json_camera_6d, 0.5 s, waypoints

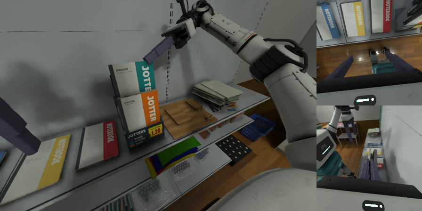R -35 -161 367, -72 68 -9, -45 -36 82, 5. L -270 83 146, 0 81 59, 88 -28 38, 128. Base. Head -28 36. Camera 416, 0 -81 -59
{"right": {"position": [-0.035, -0.161, 0.367], "rotation": [-0.525, -0.634, -0.568, -0.446, -0.364, 0.818], "gripper": 0.005}, "left": {"position": [-0.270, 0.083, 0.146], "rotation": [-0.467, -0.522, 0.713, 0.884, -0.276, 0.377], "gripper": 0.128}, "base": [0.000, 0.000, 0.000], "head": [-0.486, 0.633]}

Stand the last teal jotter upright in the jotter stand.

{"right": {"position": [-0.031, -0.113, 0.389], "rotation": [-0.523, -0.637, -0.566, -0.445, -0.362, 0.819], "gripper": 0.000}, "left": {"position": [-0.269, 0.082, 0.146], "rotation": [-0.467, -0.523, 0.713, 0.884, -0.276, 0.377], "gripper": 0.128}, "base": [0.000, 0.000, 0.000], "head": [-0.485, 0.633]}
